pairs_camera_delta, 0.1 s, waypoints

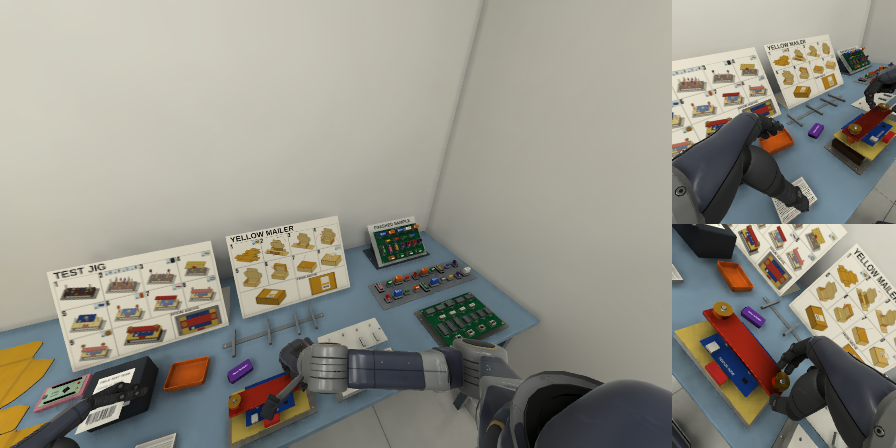R -98 380 557, -1 85 52, -65 -40 65, 36, tips 14 21 124, 24 72 125, 7 72 126, -10 40 64, -21 40 57. L -416 398 435, 53 60 60, 6 68 -73, 96, tips 15 12 123, 21 -106 124, 4 -106 125, -13 -107 122, -28 -104 102. Base. Camera 715, 0 -85 -53

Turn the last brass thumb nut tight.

R: position x=+0 y=-13 z=-8 rotation rx=+0.1 ry=-0.3 rz=-0.3 grip=+1 thumb thumb_x=-1 thumb_y=-1 thumb_z=+0 index index_x=+0 index_y=+1 index_z=+0 middle middle_x=+0 middle_y=+0 middle_z=+0 ring ring_x=+0 ring_y=+0 ring_z=+1 little little_x=+0 little_y=+0 little_z=+1 | L: position x=+0 y=+0 z=+0 rotation rx=+0.1 ry=-0.4 rz=+0.2 | base forward=+0 left=+0 turn_left=+0.0
